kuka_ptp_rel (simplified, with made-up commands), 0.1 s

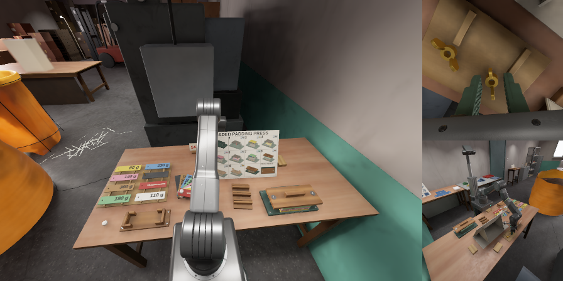R joints 7 70 51 0 58 -44, 718 -152 28, 1 0 -100, -59 81 0, 28. Torso joints 531. Base. Camera -82 -9 763, 76 -7 -64, -10 -100 0

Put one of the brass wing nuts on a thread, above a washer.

GRIP(0.0)
